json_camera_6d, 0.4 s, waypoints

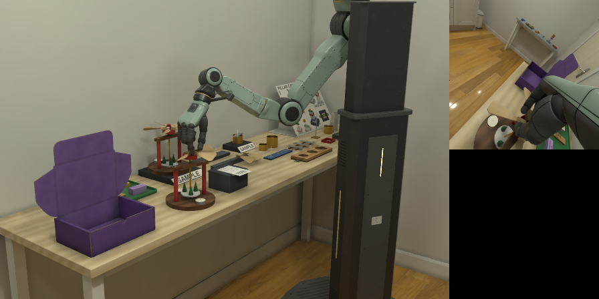R -102 -7 1961, 3 95 31, -59 27 -76, 11, tips 20 35 148, 21 77 150, 8 53 90, -13 48 80. Base. Camera 735, 0 -96 -27
{"arm": {"position": [-0.102, -0.007, 1.961], "rotation": [0.804, 0.159, -0.573, -0.594, 0.266, -0.759], "gripper": 0.011, "thumb": [0.020, 0.035, 0.148], "index": [0.021, 0.077, 0.150], "middle": [0.008, 0.053, 0.090], "ring": [-0.013, 0.048, 0.080]}, "base": [0.000, 0.000, 0.000]}

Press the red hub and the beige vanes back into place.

{"arm": {"position": [-0.104, 0.003, 1.965], "rotation": [0.804, 0.168, -0.571, -0.595, 0.266, -0.759], "gripper": 0.011, "thumb": [0.020, 0.035, 0.148], "index": [0.021, 0.077, 0.150], "middle": [0.008, 0.053, 0.090], "ring": [-0.013, 0.048, 0.080]}, "base": [0.000, 0.000, 0.000]}
